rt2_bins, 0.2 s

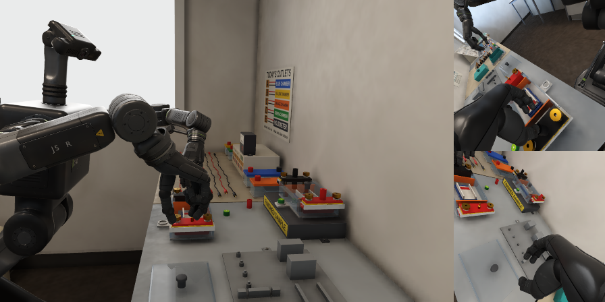R 408 -432 193, 0 0 -100, 87 50 0, 33, tips 15 22 124, 24 70 125, 7 71 125, -10 40 66, -21 39 59. L 425 62 112, 1 0 -100, 25 97 0, 27, tips 14 -26 124, 24 -68 125, 6 -69 125, -10 -40 66, -21 -39 59. Base. Camera 405 -1056 442, 13 97 -19, 99 -13 3

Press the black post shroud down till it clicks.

0 127 128 128 128 128 128 167 128 128 128 128 128 128 128 128 128 128 128 128 128 128 128 127 128 122 128 128 128 182 128 128 128 128 128 128 128 128 128 128 128 128 128 128 128 128 128 128
